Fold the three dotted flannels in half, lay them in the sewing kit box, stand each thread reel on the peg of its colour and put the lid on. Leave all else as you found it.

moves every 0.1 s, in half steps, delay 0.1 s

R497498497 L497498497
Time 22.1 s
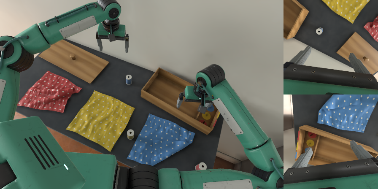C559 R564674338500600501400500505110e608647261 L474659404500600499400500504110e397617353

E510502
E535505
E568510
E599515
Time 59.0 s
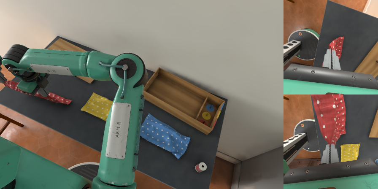C559 R406663346500600500533500595002e496602325 L356665363501600500532500595002e278640322

R501430487500512500500 L508428508500514500500
R504468494498510501500 L509466511500510500500
R509516511498506501500 L512514523501506502500
R514552529e503526512 L516550534
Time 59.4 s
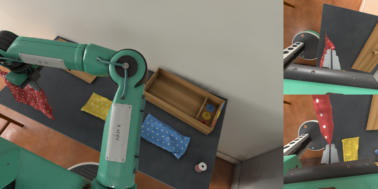C559 R406656346500600499539501592002e497599324 L357658366500600500539500592002e281637328

R521566545 L524564546
R526566556 L528564556e514494524
R530566561 L531562563e520490533
R531564563 L531562565
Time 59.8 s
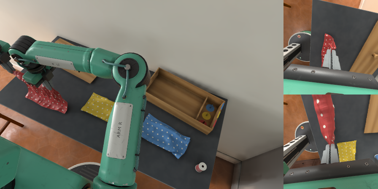C559 R411671358500600499539501592002e499607327 L363672379500600499540501592002e284636334

R530562566 L531562565
R530562566 L530560566
R528562562 L529558564501500497500
R526556556 L529554559
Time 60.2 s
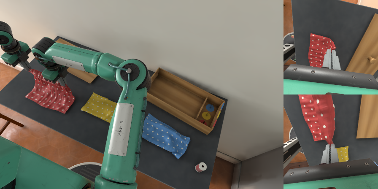C559 R418685373500600499539501592002e499617330 L369686393500600499539501592002e291636344

R520540542 L522540543
R514524524 L513524527
R508510508 L506508510
R502500499
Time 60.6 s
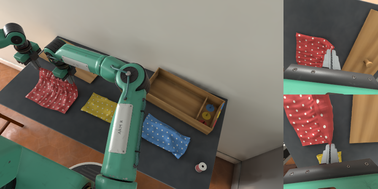C559 R421691380500600499539501592002e499622331 L372693401501600499539500592002e295637348

hold
hold
L502498499
hold
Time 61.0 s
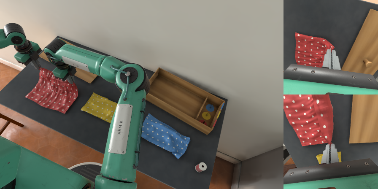C559 R421691380500600499539501592002e499622331 L372693401501600500539500592002e295637348

R503498497 L504498498500502500500
hold
hold
L501496497
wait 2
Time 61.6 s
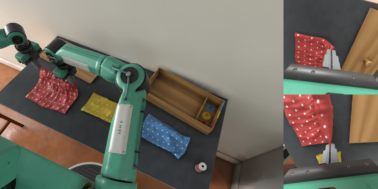C559 R421691380500600499539501592002e499622331 L373693401501600500540500592002e295637349

hold
R496506480 L495506478e494494492
R488514462502500499500 L487514458501498502500e480502478
R482522440502498499500 L478520436501496502500e467512462
R476528426 L471530421500496500500e462512451
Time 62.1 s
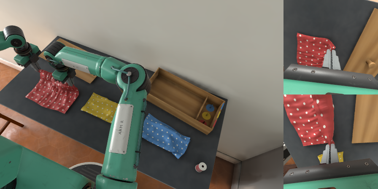C559 R419694375500600500539500592002e500622331 L371695395500600500539500592002e291638344

R475538424501498502500 L473538418500496500500
R476544428 L475544424
R479550435500498500500 L477550434
R480552446 L480552446
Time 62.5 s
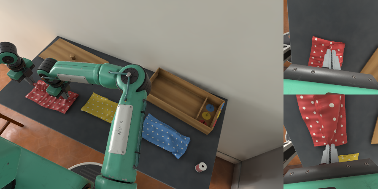C559 R414703359500600501537499593002e499624331 L364704378500600500537500593002e283641332

R486550462 L487550464
R495542483 L495542483
R500526494 L501526493
R501514497500500500513 L503512497500500500513
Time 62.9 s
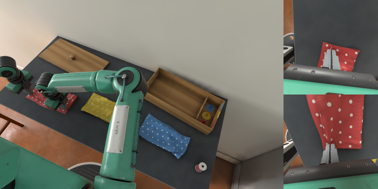C559 R411713353500600500537499593002e497629332 L362715372500600500537500593002e281642330

L501504497
R501500497500500500524 L499500498501500502517
hold
L502500499500500500500
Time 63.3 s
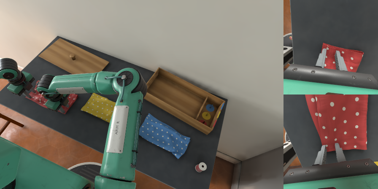C559 R411714353500600500537499593032e497629332 L362716372499600500537500593031e282642330

hold
hold
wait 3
R502490499 L502490499
R503478501e501484497 L503476501
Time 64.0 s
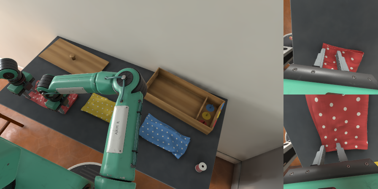C559 R411714353500600500537500593032e497629332 L362715372499600500537500593031e282642330

R509460511 L505460511
R514446524500500500506 L510446524502500499506
R525442544 L520440544
R532446560500500500508 L525444561500500500506
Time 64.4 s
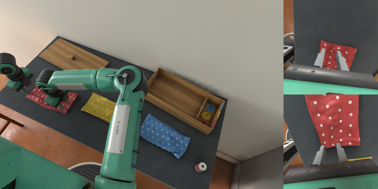C559 R413705357500600500537500593038e499623331 L363706376500600501537500593037e283641333

R534456566 L528454568
R532464562501500502500 L528464566e536482550
R526474548 L521474550
R516484528500500500500 L514482529
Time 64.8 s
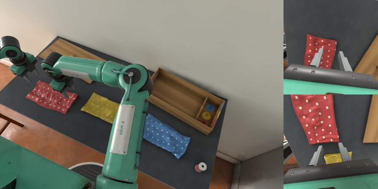C559 R420696371500600500537500593044e502622330 L369697391500600500537500593043e290638343

R507492512 L506492510
L501496502
hold
hold
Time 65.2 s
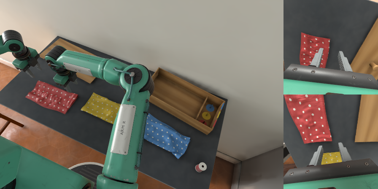C559 R421695374500600500537500593044e502622330 L370696394500600500537500593043e291638344

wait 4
L500498496
hold
hold
hold
R498520496500498500500 L500520494498498501500
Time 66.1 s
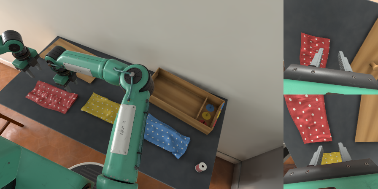C559 R422695374500600500537500593044e502622330 L370696394500600500537500593043e291638344

R497544497498496501500 L499544492496496502500
R497562499498496501500 L499560492496494500500
R497566499498496501500 L499564492496496500500
R498560496 L500558494498498501500
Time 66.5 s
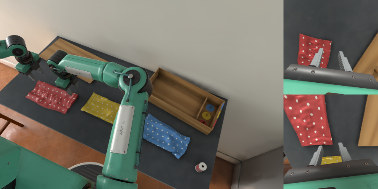C559 R421703374500600499535501594044e501627332 L370705393500600498534502594043e292640345

R500546496 L500546496
R501528497 L501528497
R501514497 L501514497
hold
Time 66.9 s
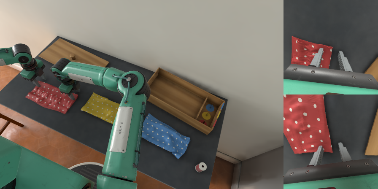C559 R421714374499600498534502594044e500634332 L369716392499600497533503594043e292642346

R501504497
hold
hold
R500504496500500500496 L500502496498500501497
R500504494498500501500 L500504494496500502500
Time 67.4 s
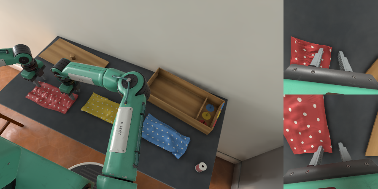C559 R421714374499600498534502594043e500634333 L369716392499600497533503594043e293642346

R500504494498500501491 L499504492496500502488
R498502490 L498502490
R500502489500500500491 L498502490500500500491
R498502486 L496502486
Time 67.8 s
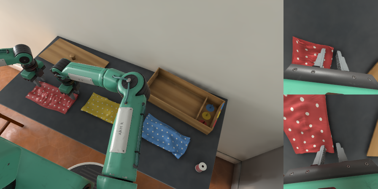C559 R420714373499600496533504594023e500634333 L369716391498600495533506594023e292642346

R499504487500500500490 L496504486502500499490
R496504486 L496502486
R497504488502500499495 L497504488500500500494
R496504486 L496504486
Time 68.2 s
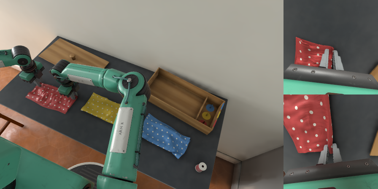C559 R420714371499600497533504594009e500634332 L369716389498600496533505594007e291642344

R498504486500500500495 L496504484
R498504486498500501495 L496504486
R498504490
hold
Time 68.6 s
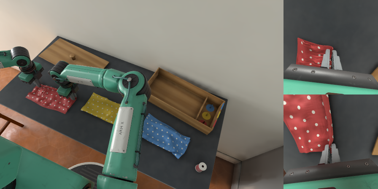C559 R419714369499600497533503594007e500633332 L368716387498600496533505594007e290642343

hold
hold
R502492495 L500492494
R506478493 L504478494
R515458494 L514454496
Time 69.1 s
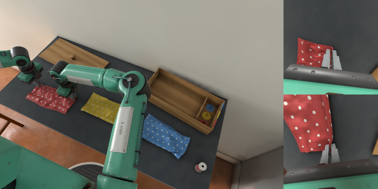C559 R419712369499600497533504594003e501632332 L368714387498600495533505594003e290642343

R526440496500502500500 L527436497500502500495
R544430497 L544428497
R558428493500504500500 L559428497500502500500
R568430491502504499500 L570428497500504500500
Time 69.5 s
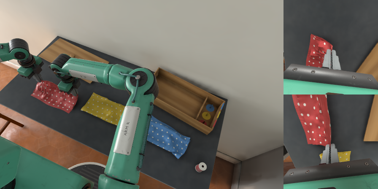C559 R428698368499600497535504594003e510624329 L377700387499600495534505594002e295639349

R574432491502504499500 L576430496500504500500e555472553
R577432492500504500500 L579432497502504499500e558466552
R577434492499504498500 L580432499502504499500
R579438491499504498500 L582438499500506500500
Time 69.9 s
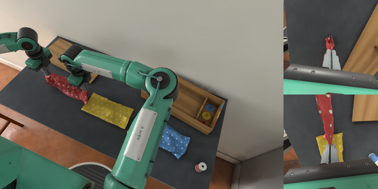C559 R442685367499600498538503593003e521618324 L392687387499600496537504593002e304634357

R581446492500504500500e560470462 L585446497500506500500
R587462490500504500500 L592460497501504497500
R593472489502506499500 L599472498501504497500
R598482490499506498500 L601482497502506499500
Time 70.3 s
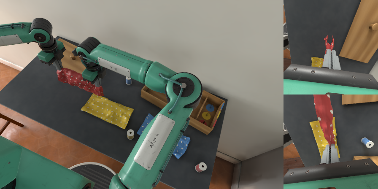C559 R463674365499600498541502591003e539611312 L414676387499600496541504591002e324627370

R598486490499506498500 L602484496502506499500
R598486490500506500500 L602486496502506499500
R599486489502506499500 L603486498502506499500e600484528
R597486488502504499500 L603486498502506499500e600484521
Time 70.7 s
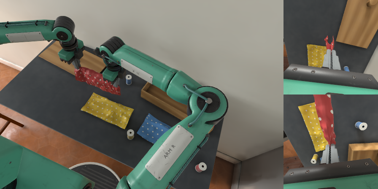C559 R485672363499600499545502589003e553612301 L437673387499600497545503589002e345624377

R597486488502504499500 L602484496501506497500e602488516
R598486490499506498500 L602486496501506497500e600492511
R598486490499506498500 L601486499502506499500e602494505
R596486491502506499500 L601486499502506499500e606492499
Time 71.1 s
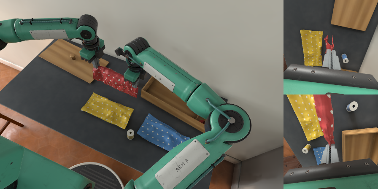C559 R506669361499600499549501587003e564613288 L460670387499600498548502588002e368621380

R596486491502506499500 L601486497502506499500e604494494
R591486490 L596486497502506499500e597494488
R583486491499504498500 L586488499501506497500
R560490494499504498500 L563490500
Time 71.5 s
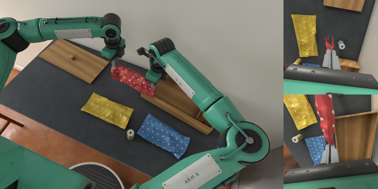C559 R527666359499600500552501586003e571614277 L481667387499600498552502585002e389619377

R535494496 L537494500502502499500
R514496496502502499500 L514496498502502499500
hold
R496496500
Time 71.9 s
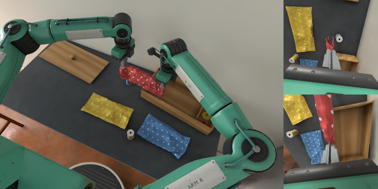C559 R532666359499600500553500585003e572615275 L487667387500600499553501585002e395619376

R496498500499500498500 L496498500
R497498499
hold
R496498500 L496498500
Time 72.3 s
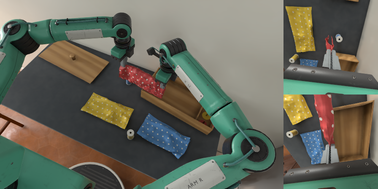C559 R532666359500600500553500585003e572615275 L487667387500600499553501585002e394619376

R494498500e496496506 L494498500
Re496496506
hold
hold
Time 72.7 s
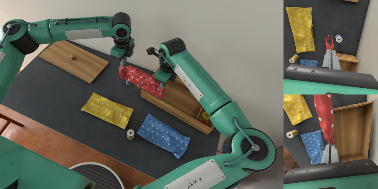C559 R532665359500600500553500585003e572614275 L486667388500600499553501585002e394619376

hold
hold
B500494500
B501482500
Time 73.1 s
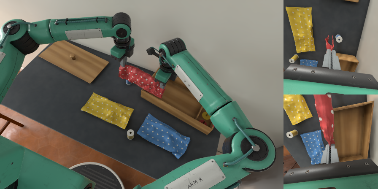C559 R532665359500600500553500585003e573614275 L487667387500600499553501585002e395619376

B503467500
R508500494 B504455500
B504447499
B503445499
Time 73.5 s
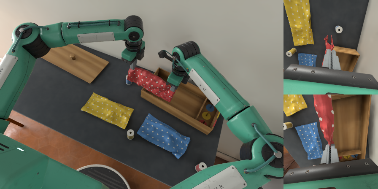C559 R550666353500600500553500585003e590614269 L505667382500600499553501585002e413619370

B503448500
R493496499500500500500 B503456500
R492496501 B503468500
B501483500
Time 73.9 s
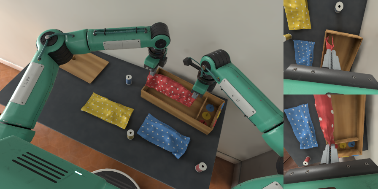C559 R569666347499600500553500585003e608614263 L524667375499600499553501585002e430619364

hold
hold
hold
hold
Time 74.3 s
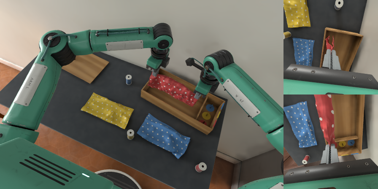C559 R568665347500600500553500585003e609614263 L523667375500600499553501585002e431619364

hold
hold
hold
hold
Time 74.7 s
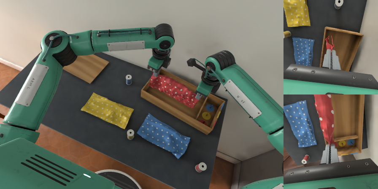C559 R570666346500600500553500585003e609614262 L524667375500600499553501585002e432619364

hold
hold
hold
hold
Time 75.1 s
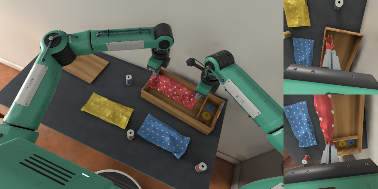C559 R569665346500600500553500585003e609614262 L524667375500600499553501585002e432619364

hold
hold
R497500499 L497500497
R496514495 L495514493
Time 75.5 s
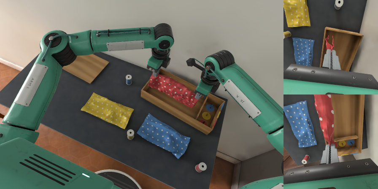C559 R569666347500600500553500585003e609614262 L524667375500600499553501585002e432619364

R495532493 L492534490
R494554492500498500500 L490556487500498500500
R494570490 L490572482502498499500
R498576496502498499500 L496576491e496534506
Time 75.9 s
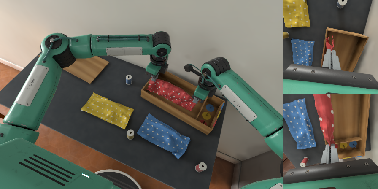C559 R569677345500600500552501585003e611619262 L523679372500600500552500585002e430626365

R506570508504498498500 L502568506503500497500
R513560525505498496500 L514560522505500496500
R519556535507500495500e491518525 L519556535507500495500
R521554541507500497500e491520525 L523552540507500495500
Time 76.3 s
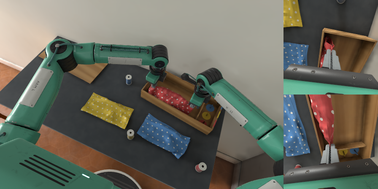C559 R572692350502600503551497586003e611625265 L525693376502600503552497585002e432632366

R521552541507500497500 L523554540507500495500
R523552540507500495500 L523552540507500497500
R523552540508500494500 L521552541507500497500
R521550539507500495500 L523548540508500494500
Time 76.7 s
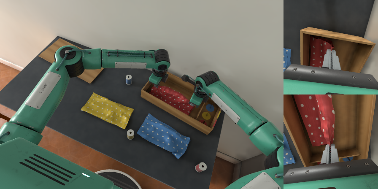C559 R577702358504600507551492586003e609629269 L530703384504600507551492585002e436638365

R519546535507500497500 L519546535507500495500
R513528525506500498500 L512530523505500496500
R506514510504500498514 L505514511504500498515
L501502502
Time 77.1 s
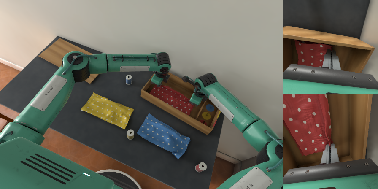C559 R581711365506599511551487585011e607635273 L534712391506599511551488585015e441644363

R499500498
R498498501 L498498501
R499496503501500497500 L499498503501500497500
R505494511503500497500 L504494509505500496500e506494498
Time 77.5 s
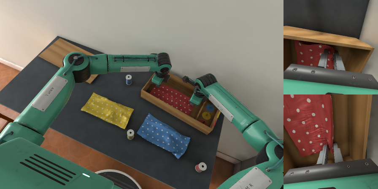C559 R581711366507599511551487585017e607635273 L535713392507599511551487585017e441644363

R510490520507500495500 L510490518507500495500
R511480521508500494500 L511480521508500494500
R508472518507500497500 L510472518507500495500
R505468511506500498500 L505466511506500498500
